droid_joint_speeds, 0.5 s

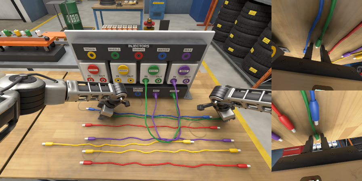R joints 70 52 -108 80 -127 74 -49, 451 -445 19, 4 -52 -85, 100 8 0, 25. L joints 71 15 -109 69 -116 90 -27, 468 181 15, 1 53 -85, -100 2 0, 24. Torso joints 481. Base. Head 0 46. Camera 121 0 556, 70 0 -72, 0 -100 0

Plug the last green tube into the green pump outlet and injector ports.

[-0.02, -0.02, 0.00, -0.04, 0.00, -0.02, 0.00, 0.77, -0.02, -0.13, 0.02, -0.10, 0.02, 0.03, 0.01, 0.78, 0.000, 0.000, 0.000, 0.000, 0.00, 0.00]
